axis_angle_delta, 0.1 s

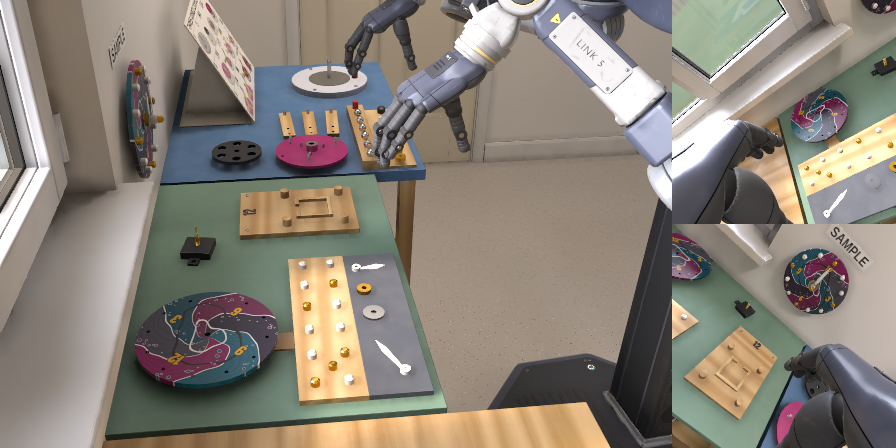R 494 -227 280, 0 0 -100, 100 0 0, 96, tips 15 -12 123, 21 106 124, 4 106 125, -13 107 122, -28 104 102. L 559 228 327, 0 0 -100, -100 0 0, 96, tips 15 12 123, 21 -106 124, 4 -106 125, -13 -107 122, -28 -104 102. Base. Camera 851 1088 760, -17 -84 -52, -98 20 -1

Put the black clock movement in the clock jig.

right position: 0.2 0.1 -0.1; rotation: -0.63 0.78 -0.04 0.2
left position: 0.2 0.1 -0.2; rotation: -0.57 0.82 0.04 0.2
base: 2.4 1.7 -1.6
